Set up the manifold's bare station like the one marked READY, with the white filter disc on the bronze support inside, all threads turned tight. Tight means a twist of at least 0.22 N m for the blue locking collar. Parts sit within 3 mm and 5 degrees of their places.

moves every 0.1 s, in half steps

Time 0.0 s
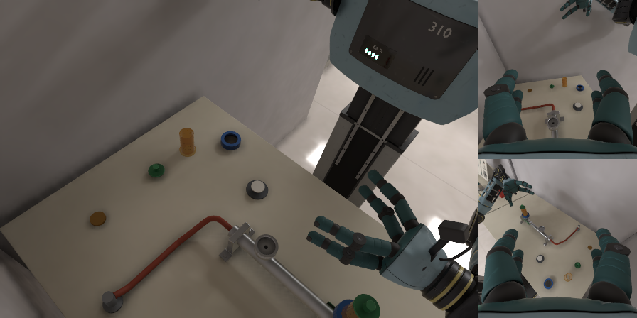C553 R499569397499550413400496499112t519434631i519566631m481566631r481434631e542579496 L548603308433507574574510566112t519566631i519434631m481434631r481566631e633634315

R502498501 L502500501
B503502505
B511507519
R503500497 B522515538
B531522553
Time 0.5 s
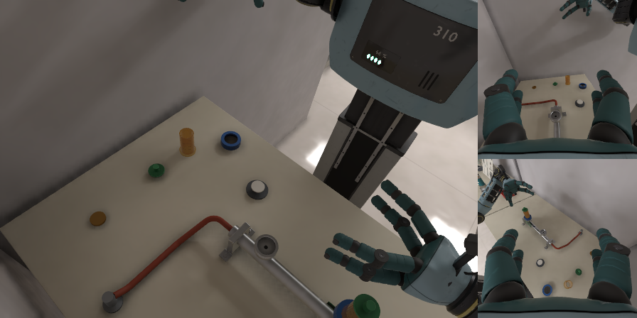C553 R499569385506549413400496491112t519434631i519566631m481566631r481434631e537578488 L554602299428508569569511571112t519566631i519434631m481434631r481566631e637634311

B536526563
B537527565
B535525561
B529521550
B519514535
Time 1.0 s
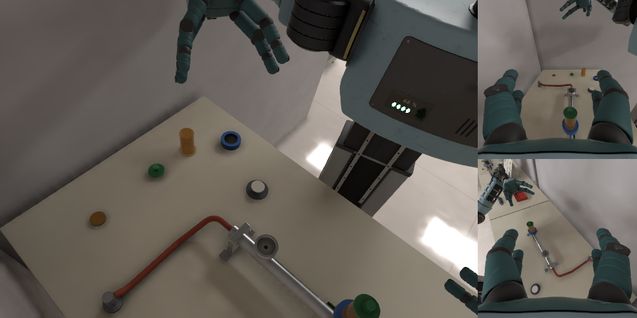C553 R504569339524550417404496471112t519434631i519566631m481566631r481434631e518579450 L575604267415507552553510584112t519566631i519434631m481434631r481566631e654634299

B509506516
hold
hold
hold
hold
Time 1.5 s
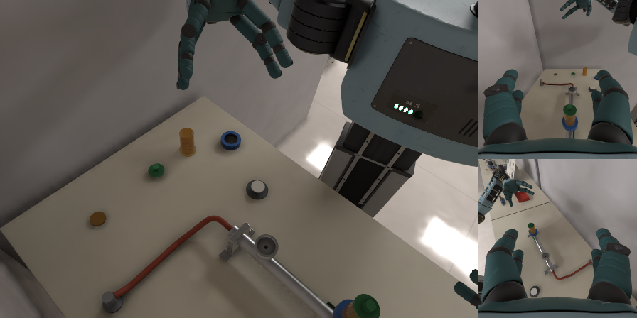C553 R504569338525549417405496469112t519434631i519566631m481566631r481434631e517579445 L576603267414507551552510585112t519566631i519434631m481434631r481566631e656634298

hold
hold
hold
hold
hold
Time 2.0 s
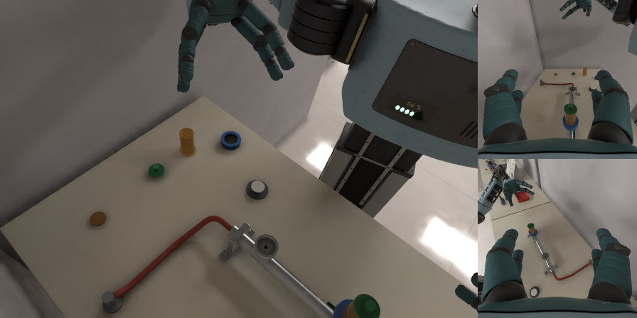C553 R504569338525550417405496469112t519434631i519566631m481566631r481434631e516579445 L577603266414507551552510585112t519566631i519434631m481434631r481566631e656634298

hold
hold
hold
hold
hold
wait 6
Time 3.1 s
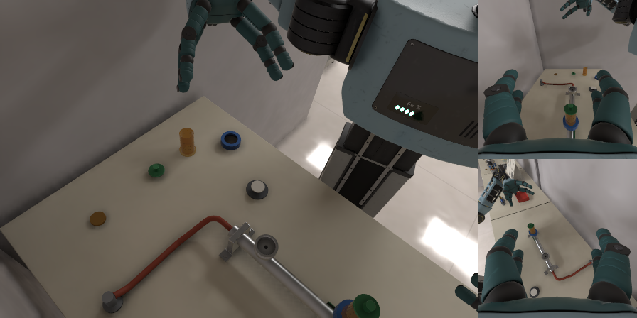C553 R504569337525550417405496469112t519434631i519566631m481566631r481434631e516579445 L577603266414507551552510585112t519566631i519434631m481434631r481566631e656634298

R497500501t500506500i500494500m500494500r500506500
R490504498t500512500i500488500m500488500r500512500
R474512490503502499500t500512500
R451522482508504497500t500511500i500489500m500489500r500511500
R422536473515508496500t500511500i500489500m500489500r500511500
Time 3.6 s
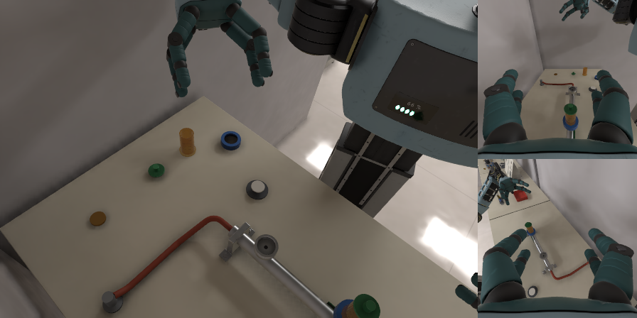C553 R499571336525551418405498470087t519449631i519552632m481552632r481448631e514577444 L577603266414507551552510585112t519566631i519434631m481434631r481566631e656634298

R395550465520512496500t500511495i500489498m500489498r500511498
R377566461526518501500t500511489i500490492m500490492r500511492
R369578459532524506500t500516482i500487486m500487486r500513486
R371590465539532511500t500514485i500485483m500485483r500515483
R374600473544538518500t500504497i500491494m500491494r500509494
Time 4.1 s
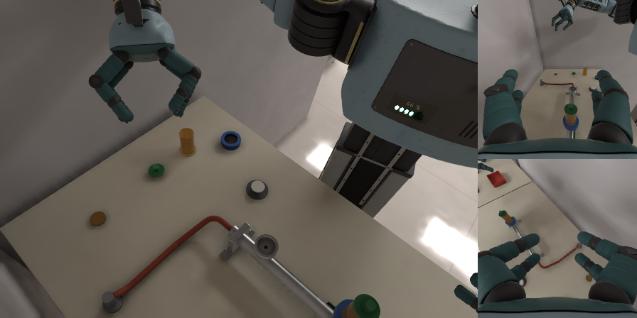C553 R475585328514567427402502482045t519471614i519533618m481533618r481468618e501568437 L576603266414507551552510585112t519566631i519434631m481434631r481566631e656634298

R385610482546544525500t500505498i500488495m500488495r500512495
R391620492547550533500t500501499i500497497m500497497r500502497
R403628499544552534500t500508495i500491495m500491495r500509495e459474455
R413636508542554533500t500500498i500501496m500501496r500499496e456486451
R422642517538552527500t500504498i500495497m500495497r500505497e455500450
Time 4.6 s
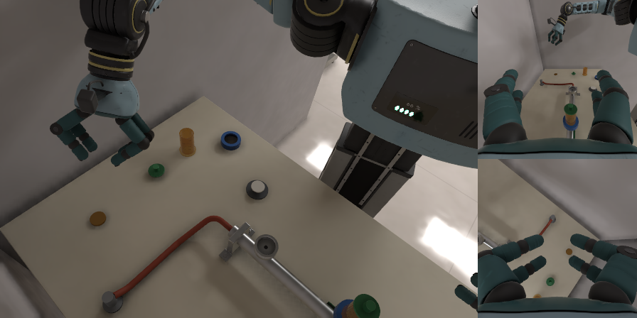C553 R454611327481585451402485512034t519475612i519525613m481525613r481475613e492561427 L577603266414507551552510585112t519566631i519434631m481434631r481566631e656634298

R430646523533550520500t500498500i500504500m500504500r500496500
R436648528528546506500t500498500i500503499m500503499r500497499
R443652533523544493500
R446654537519542478500i500501499m500501499
R448656540516542466500
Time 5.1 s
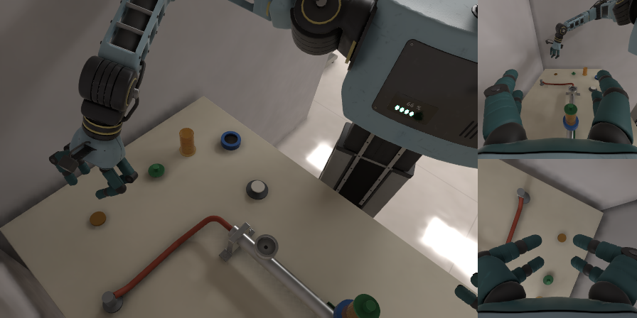C553 R441640333472592474409483537038t519473612i519527612m481527612r481473612e483565417 L577603266414507551552510585112t519566631i519434631m481434631r481566631e656634298

R450658541517542455500
R453658540516542450500
R455656534519544454500
R459648527522544462500
R469628519523540475500
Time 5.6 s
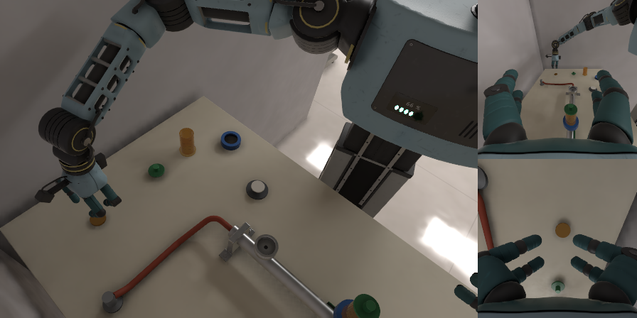C553 R432671340497600491421503561038t519473612i519527612m481527612r481473612e476580402 L576603266414507551552510585112t519566631i519434631m481434631r481566631e656634298

R482606511524532487500
R493572506517522497500
R498544504
hold
hold
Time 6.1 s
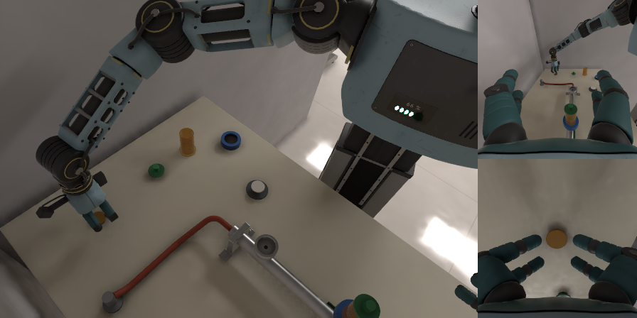C553 R430683341500600500429500570038t519473612i519527612m481527612r481473612e475590391 L577603266414507551552510585112t519566631i519434631m481434631r481566631e657634298

R502502501
R503500499500500500500
hold
hold
Rr500501500
R502502501t500504499i500494498m500494498r500506498
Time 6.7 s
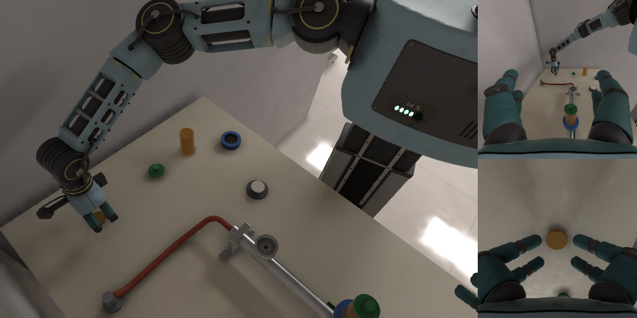C553 R430683341500600500429500570038t519473612i519527612m481527612r481473612e475591391 L577603266414507551552510585112t519566631i519434631m481434631r481566631e656634298

R502506501t500501498i500498498m500498498r500502498
R503510499t500505497i500492496m500492496r500508496
R503510499t500499500i500501500m500501500r500499500
R503510499t500499500
R503512499i500504501m500504501r500496501
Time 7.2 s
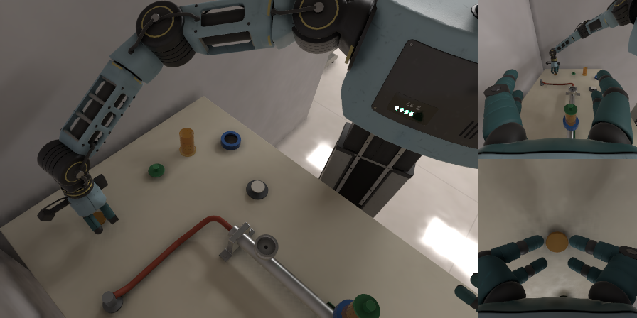C553 R430685340500600500429500570032t519475610i519523610m481523610r481477610e475592390 L577603266414507551552510585112t519566631i519434631m481434631r481566631e656634298

R503512499
R502512501
R502512501
R502512501
R502512501
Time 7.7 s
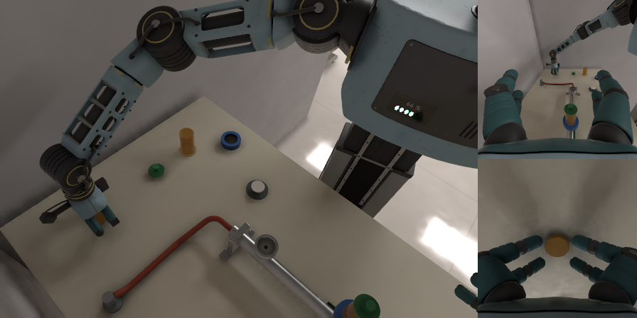C553 R430688340500600500429500570035t519474610i519526610m481526610r481474610e476594388 L577603266414507551552510585112t519566631i519434631m481434631r481566631e656634298

R502512501
R504510502
R504510502
R504510502
R502512501
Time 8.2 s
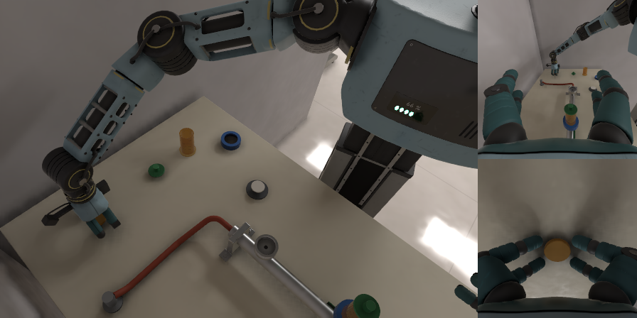C553 R430690340500600500429500570035t519474610i519526610m481526610r481474610e476595387 L577603266414507551552510585112t519566631i519434631m481434631r481566631e656634298

R502498501
hold
hold
hold
hold
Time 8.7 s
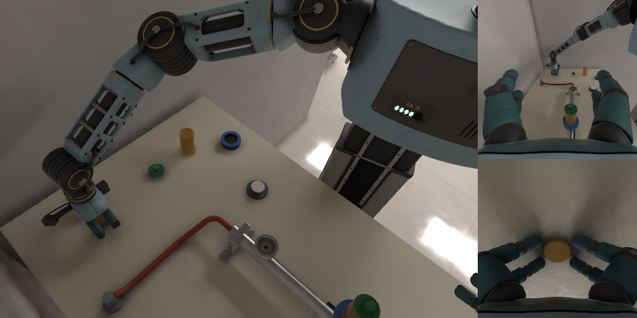C553 R430690340500600500429500570035t519475610i519525610m481525610r481475610e476595387 L577603266414507551552510585112t519566631i519434631m481434631r481566631e656634298

hold
Rt500502499i500498499m500498499r500502499
Rt500504499i500496499m500496499r500504499
Rt500504499
Rt500505500i500495500m500495500r500505500
Rt500505500i500495500m500495500r500505500
Rt500505500i500495500m500495500r500505500
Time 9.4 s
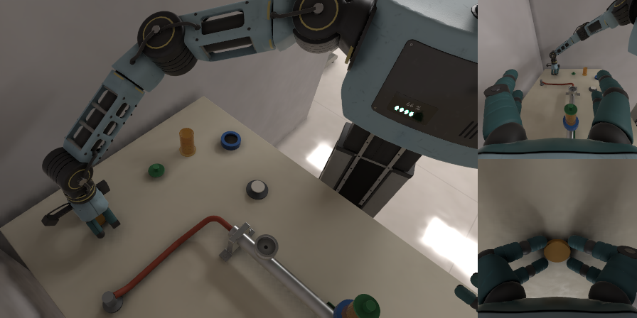C553 R430690340500600500429500570023t519481609i519520609m481520609r481480609e476595387 L577603266414507551552510585112t519566631i519434631m481434631r481566631e656634298

Rt500505500i500495500m500495500r500505500
Rt500505500i500495500m500495500r500505500
Rt500505500i500495500m500495500r500505500
Rt500500499i500499500m500499500r500501500
Rt500501499i500498498m500498498r500502498
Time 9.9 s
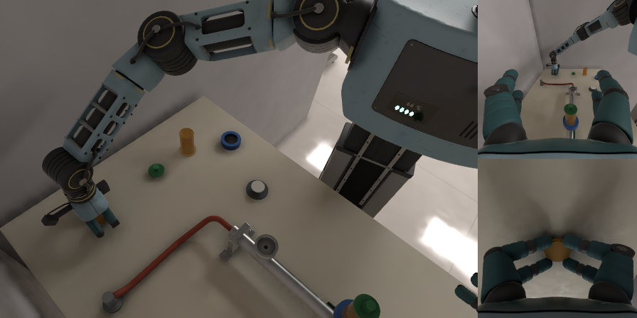C553 R430690340500600500429500570012t519486609i519515609m481515609r481485610e476595387 L577603266414507551552510585112t519566631i519434631m481434631r481566631e656634298

Rt500501498i500497497m500496497r500503497
hold
Rt500502499i500497498m500496498r500504498
Rt500503499i500496498m500495498r500505498
Rm500495497r500506497
Ri500495498
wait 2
R502494501
R504486500
R512466499500496500500
R524446496500490500500
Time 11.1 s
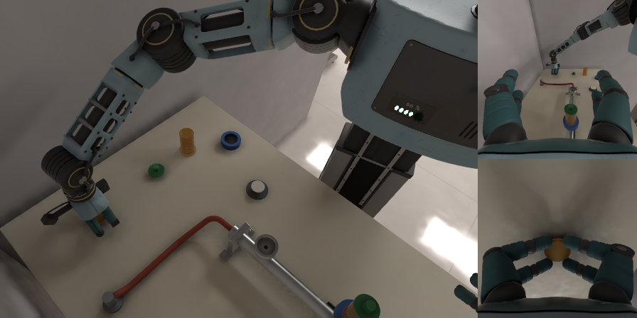C553 R430688340500600500428500570012t519486609i519514609m481515609r481485609e476594388 L576603266414507551552510585112t519566631i519434631m481434631r481566631e656634298

R558430489500482500500
R595424480500474500500
R630426472500470500500
R653428465500468500500
R665434462501468498500
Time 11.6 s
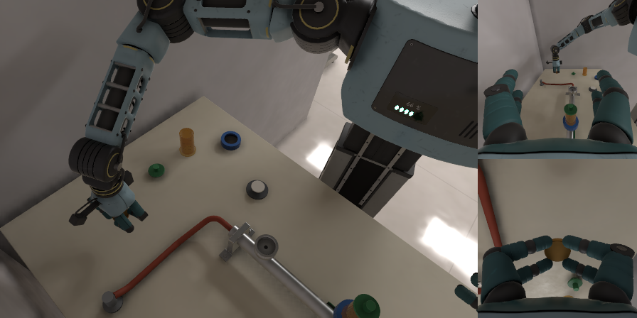C553 R450674335499600500417499556012t519486609i519514609m481515609r481485609e475584398 L577603266414507551552510585112t519566631i519434631m481434631r481566631e656634298

R671436460501466498500
R672438461502466496500
R672438461502466496500
R672438461499466497500
R671436460499466497500
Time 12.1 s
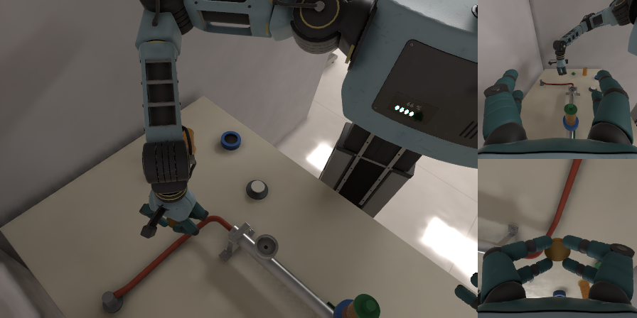C553 R483663327499600500407499536011t519487609i519514609m481515609r481486609e476582400 L577603266414507551552510585112t519566631i519434631m481434631r481566631e656634298

R671436460499464497500
R668434461501460498500
R668432461501456498500e495546407
R663432461501452498500e499548387
R647442464500446500500
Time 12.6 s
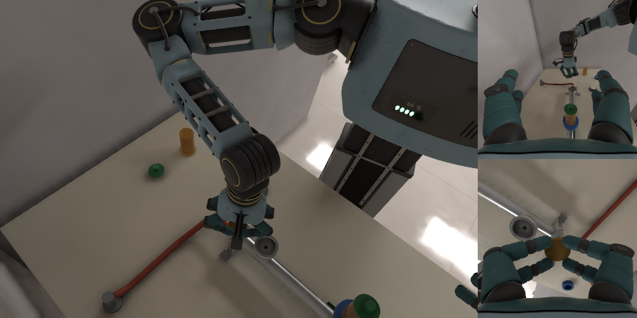C553 R515650320500600500400500509011t519487609i519514609m481515609r481486609e474589387 L577603266414507551552510585112t519566631i519434631m481434631r481566631e656634298

R622456470500442500500
R582490481500446500500
R544522490501456498500
R519536498501470498500
R506532501
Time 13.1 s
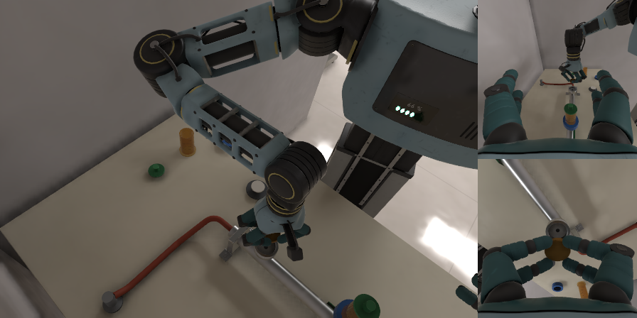C553 R528650316500600500402500478011t519486609i519514609m481515609r481486609e476596373 L577603266414507551552510585112t519566631i519434631m481434631r481566631e656634298

Ri500495496r500505497
hold
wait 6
R501498503
hold
hold
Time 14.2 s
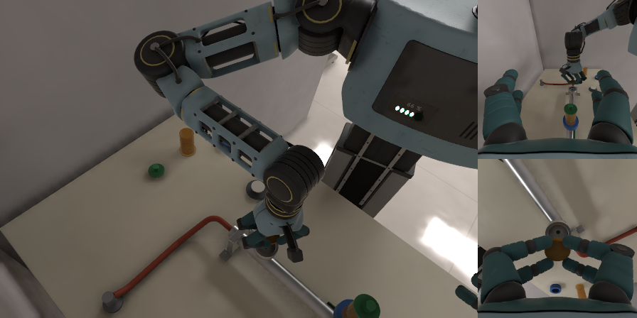C553 R528652316500600500403500477012t519486609i519514609m481515609r481486609e477596373 L577603266414507551552510585112t519566631i519434631m481434631r481566631e656634298

R501502503
R502506501
R500520500
R500534500
R500546500
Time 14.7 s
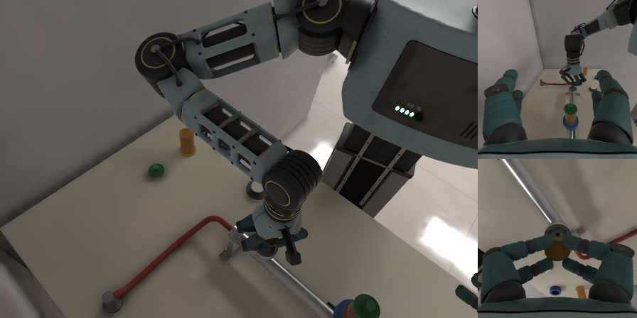C553 R528655316500600500403500477012t519486609i519514609m481515609r481486609e477597373 L577603266414507551552510585112t519566631i519434631m481434631r481566631e656634298

R502548501
R502538501
R502524501
R501512503
hold
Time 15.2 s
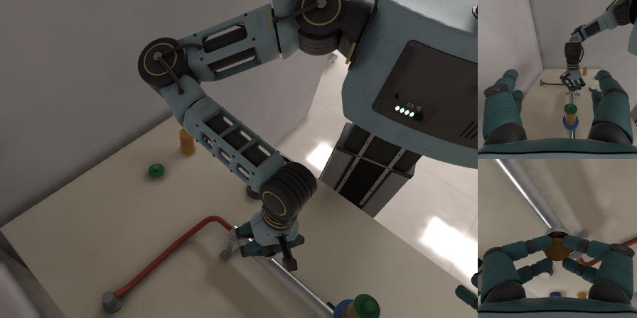C553 R528661316500600500403500477012t519486609i519514609m481515609r481486609e478599373 L577603266414507551552510585112t519566631i519434631m481434631r481566631e656634298

hold
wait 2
R502502501
R503506499
R503508499i500494495
R500510500
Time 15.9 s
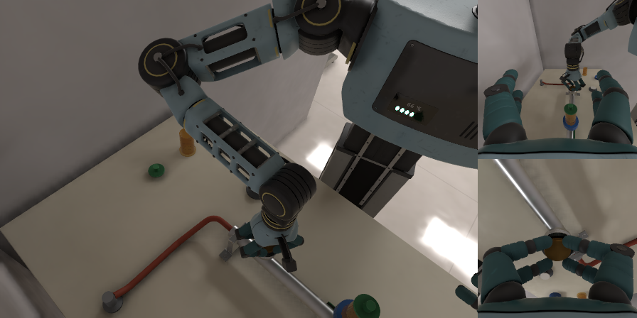C553 R528662316500600500403500477011t519486609i519514609m481515609r481486609e478600373 L577603266414507551552510585112t519566631i519434631m481434631r481566631e656634298

R500510500
R501512503i500495496m500496498r500504498
R501498503t500502499i500496497m500497499r500503498
hold
hold
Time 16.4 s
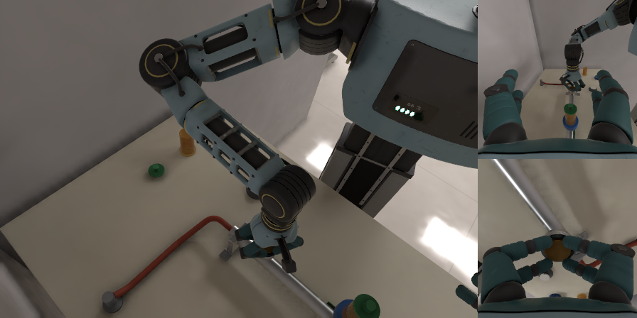C553 R528663316500600500403500477012t519486609i519514608m481515609r481486609e478600373 L577603266414507551552510585112t519566631i519434631m481434631r481566631e656634298

hold
Rm500496498
hold
R502500501m500497498
Rt500501499i500498498m500499499r500501499
Rt500499500i500501500m500501500r500499500
Rt500497500i500503500m500503500r500497500
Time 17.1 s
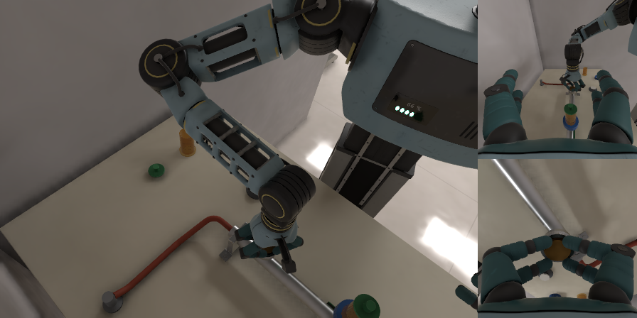C553 R528663316500600500403500477012t519486608i519514608m481515609r481485609e478600373 L577603266414507551552510585112t519566631i519434631m481434631r481566631e656634298

Rt500495500i500505500m500505500r500495500
Rt500492500i500508500m500508500r500492500
hold
Ri500504501
hold
Ri500501501m500501501
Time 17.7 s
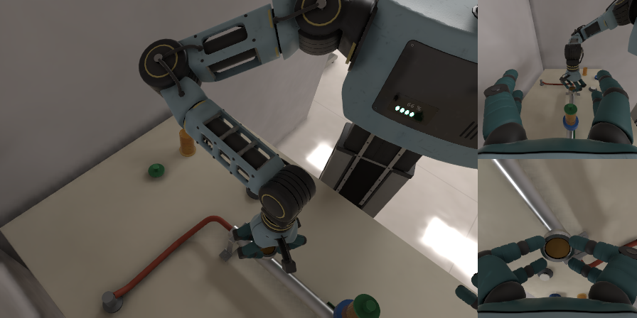C553 R528663316500600500403500477028t519477609i519522609m481523609r481477609e478600373 L577603266414507551552510585112t519566631i519434631m481434631r481566631e656634298

R501498503
R501496503i500502501
R501492503t500499501
R502474501499500502500
R502454501497500501500
R500436500494500504500i500499500
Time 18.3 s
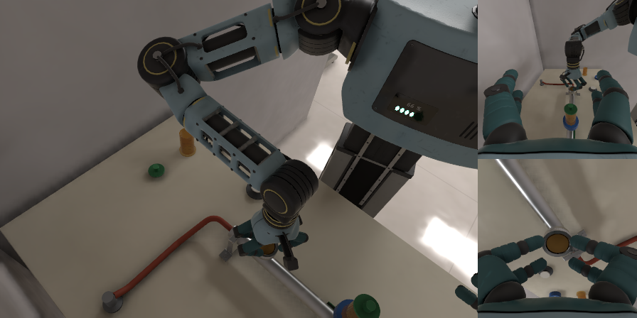C553 R528659316500600499403499477031t519477609i519524609m481523609r481477609e478599373 L577603266414507551552510585112t519566631i519434631m481434631r481566631e656634298

R501426498491500505500
R499436493488500508500
R498452490485500509500
R498472490487500509500
R499482493
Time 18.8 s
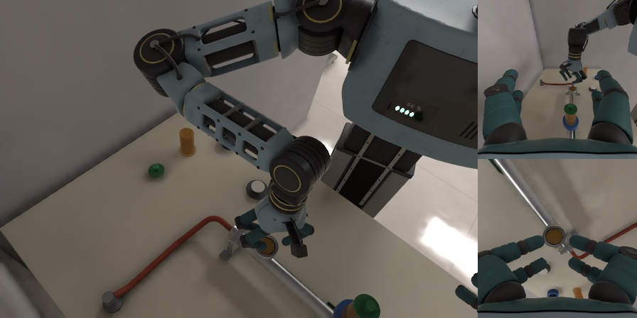C553 R527649314495599491403493477030t519477609i519523609m481523609r481477609e476596373 L577603266414507551552510585112t519566631i519434631m481434631r481566631e656634298

R502488496
R501494498497500501500
R502496501
hold
hold
hold
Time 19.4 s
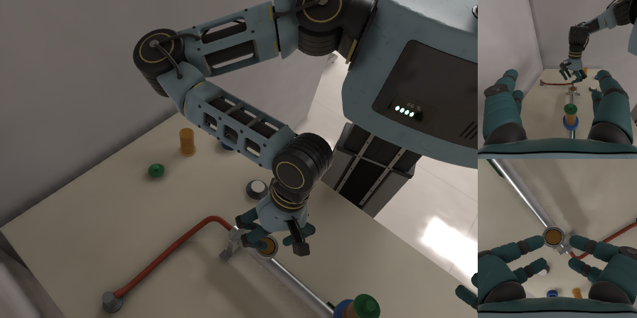C553 R527648313494599489403492477030t519477609i519523609m481523609r481477609e476595373 L577603266414507551552510585112t519566631i519434631m481434631r481566631e656634298

B496503498
B487509493
B474518487
B463525482
B455531478
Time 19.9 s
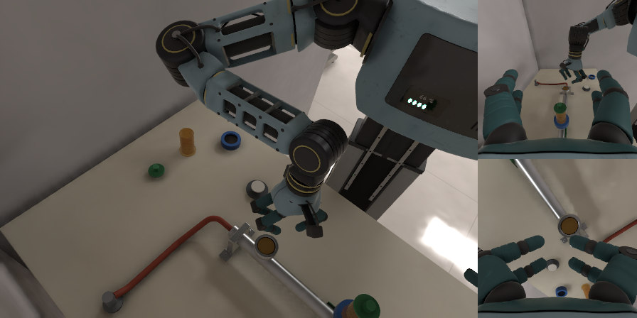C553 R537648323494599490402492481030t519477609i519523609m481523609r481477609e486595383 L584603274417507555555510583112t519566631i519434631m481434631r481566631e664634302

B451535475
B449536474
B452534475
B458530478
B466524483
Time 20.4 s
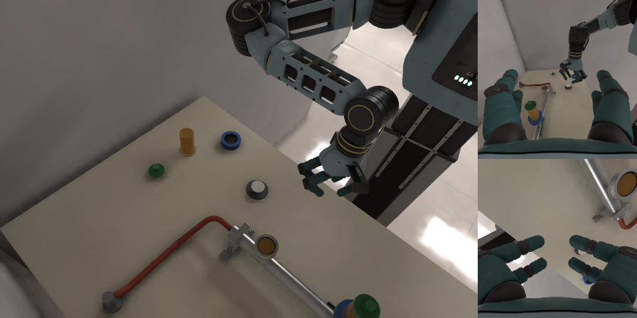C553 R560647343492599490401491490030t519477609i519523609m481523609r481477609e515595407 L603603290422507562562510578112t519566631i519434631m481434631r481566631e684634310

B477516489
R496502500 B489507495
hold
hold
hold
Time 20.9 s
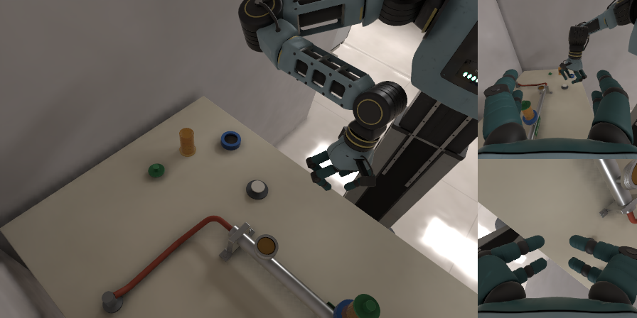C553 R563648346493599490401492491030t519477609i519523609m481523609r481477609e522595412 L605603292422507563563510577112t519566631i519434631m481434631r481566631e689634312

hold
hold
hold
hold
hold
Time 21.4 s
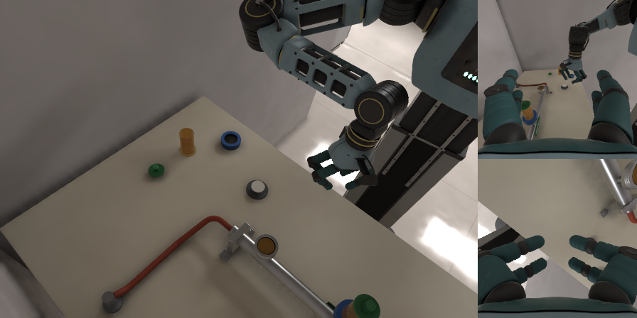C553 R564648346493599490401492491030t519477609i519523609m481523609r481477609e522595412 L606603292422507563563510577112t519566631i519434631m481434631r481566631e689634312

hold
hold
hold
R498502504t500497501i500504501m500503501r500497502
R492506507500502500500t500496502i500504502m500503502r500496503
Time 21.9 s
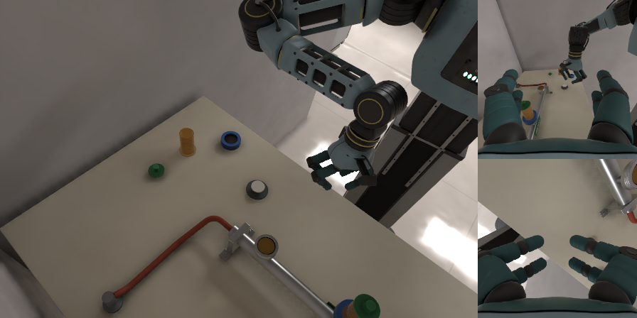C553 R563648346493599490401492491033t519475610i519524610m481524610r481476609e522595412 L606603292422507563563510577112t519566631i519434631m481434631r481566631e689634312

R475518517501508498500m500503502
R454530527502516496500i500502501
R424546544503528495500
R401558558503538493500
R382568569506548492500
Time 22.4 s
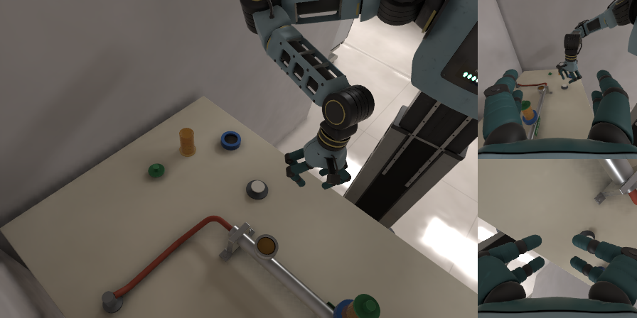C553 R551656353495600493400495506037t519473611i519527611m481527611r481473612e522592423 L606603292422507563563510577112t519566631i519434631m481434631r481566631e689634312

R373574574507552490500
R376582573506556492500
R388588565508554493500
R420590549507546494500
R450586532505534498500
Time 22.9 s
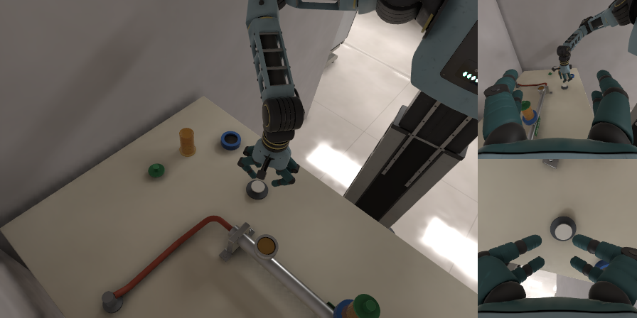C553 R530672365500600499408500540038t519473611i519527611m481527611r481473612e524587435 L606603292422507563563510577112t519566631i519434631m481434631r481566631e689634312

R477566516503520499500
R492542507
R499520502
hold
R504502502
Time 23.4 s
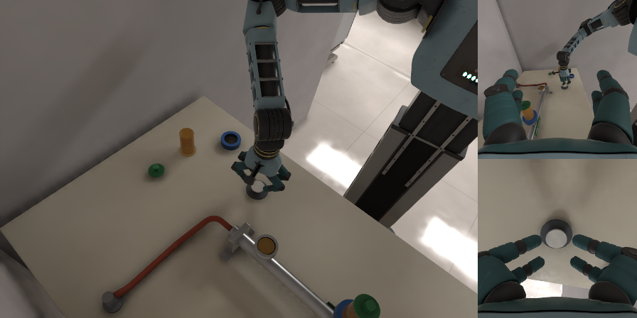C553 R528680366500600500411500545038t519473611i519527611m481527611r481473612e524589434 L606603292422507563563510577112t519566631i519434631m481434631r481566631e689634312

hold
hold
R502502501t500501499i500499499m500499499r500501499
R503506499t500503499i500495498m500496498r500504498
R503516497t500501500i500499500m500499500r500501500
R503528497t500503498i500496498m500497498r500504498
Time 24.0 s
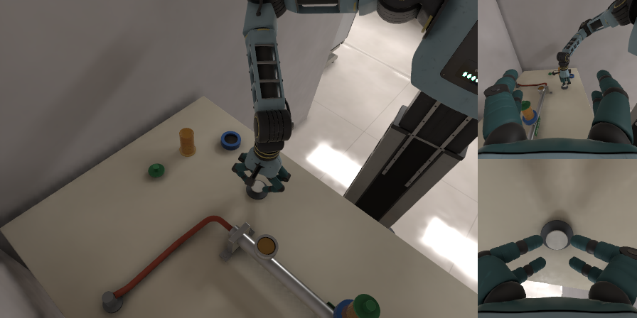C553 R528681366500600500411500545033t519475611i519524610m481525610r481475611e524590434 L606603292422507563563510577112t519566631i519434631m481434631r481566631e689634312

R503536497t500500499i500500499m500499499r500501499
R502538496t500502499i500497498m500496498r500503498
R503530499t500499500i500502500m500501500r500498500
R502520501r500498500
R502510501
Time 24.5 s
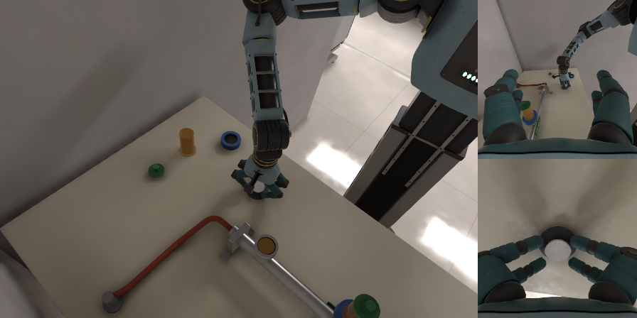C553 R528687365500600500411500545033t519475610i519524609m481524609r481476609e524594432 L606603292422507563563510577112t519566631i519434631m481434631r481566631e689634312

R502504501
Rm500501500
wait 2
Rt500504500i500495500m500495500r500505500
hold
Rt500504500i500495500
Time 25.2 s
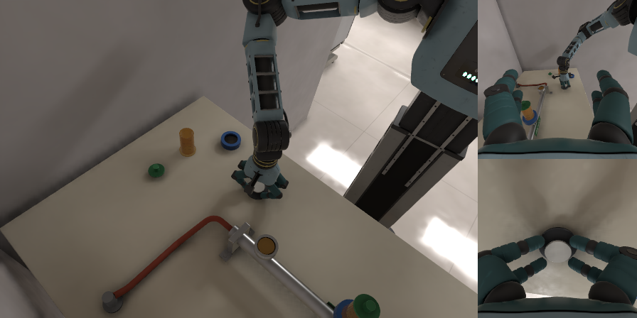C553 R528688365500600500411500545028t519478610i519522609m481522610r481478609e524594431 L606603292422507563563510577112t519566631i519434631m481434631r481566631e689634312

Rt500506500i500495500m500495500r500505500
Ri500495500m500495500r500505500
Rt500506500i500495500m500495500r500505500
Rt500506500i500495500m500495500r500505500
Rt500501499i500499499m500499499r500501499
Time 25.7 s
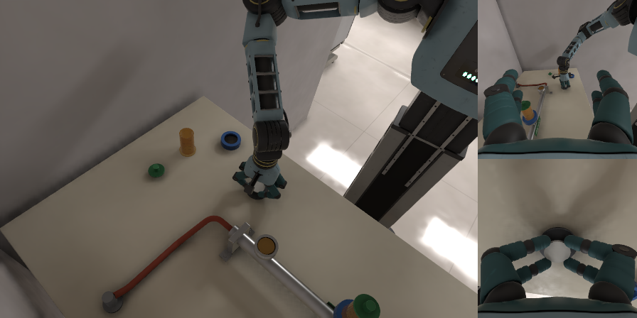C553 R528688365500600500411500545015t519485610i519516610m481516610r481484610e524594431 L606603292422507563563510577112t519566631i519434631m481434631r481566631e689634312

Rt500501497i500497497m500497497r500503497
Rt500502497i500496496m500495496r500504496
Rt500502498i500496497m500496497r500504497
Ri500498500r500503499
Rm500498499
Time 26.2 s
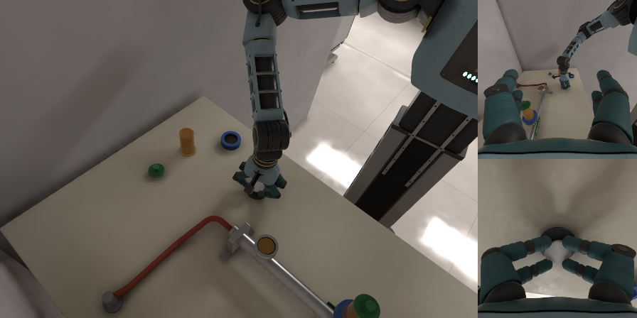C553 R528687365500600500411500545012t519486608i519514607m481514607r481485608e524594431 L606603292422507563563510577112t519566631i519434631m481434631r481566631e689634312

Rt500501500
Ri500499500
hold
hold
R502496501t500502500i500498500m500498500r500503499
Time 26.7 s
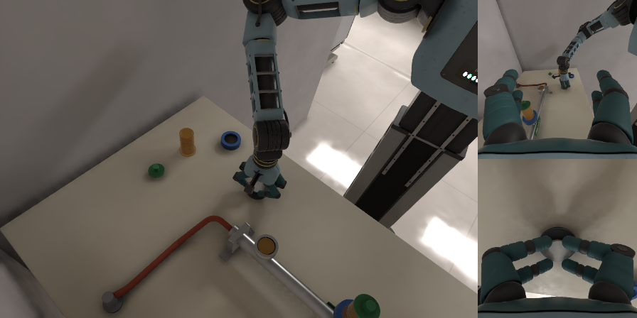C553 R528687365500600500411500545011t519486608i519514607m481514607r481486608e524594431 L606603292422507563563510577112t519566631i519434631m481434631r481566631e689634312

R502488501
R501466498500498500500m500497499
R500440491500494500500t500502499i500497499r500503499
R502410468500488500500m500496499
R502392439500484500500
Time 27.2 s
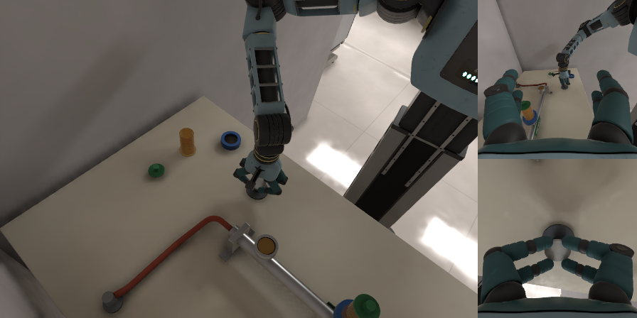C553 R528680364500600500410500543010t519487608i519513608m481513608r481487608e524591433 L606603292422507563563510577112t519566631i519434631m481434631r481566631e689634312

R502384406500480500500
R501384384501478498500i500497498e482510415
R501388368501476498500
R500394361500476500500
R501402359500476500500
